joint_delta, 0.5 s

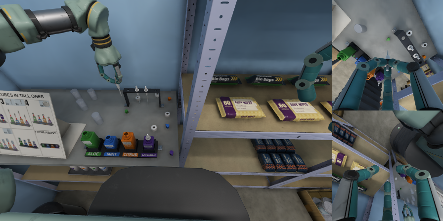R joints -29 130 89 124 -79 131 119, 228 -220 1315, 0 0 -100, -8 100 0, 45, tips 0 -31 147, 26 15 146, -26 15 146. L joints 111 35 -108 80 -106 105 -1, 571 240 1095, 1 1 -100, 99 -17 1, 7, tips 0 11 146, 10 -5 146, -11 -6 146. Torso joints 412. Base. Camera 103 3 1444, 65 2 -76, 4 -100 0

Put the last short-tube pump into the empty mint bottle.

R499501499499499500499501t500500500i500500500m500500500 L530676528882472496716493t500493496i489506494m511506494 B500500500
